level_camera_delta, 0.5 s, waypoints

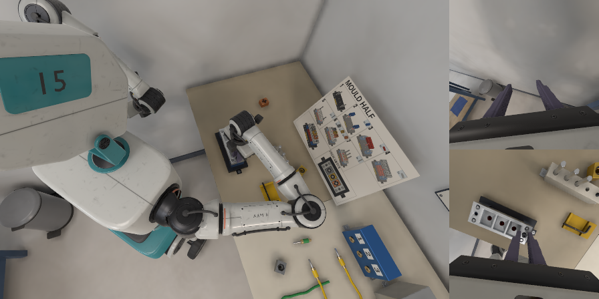R 61 815 342, 1 100 0, 56 -1 -83, 18. L -370 714 509, -61 69 39, 68 20 70, 67. Base. Camera 1780, 1 91 42, 100 -1 0

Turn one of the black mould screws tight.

R500500500500383500500 L500500500 B500500500
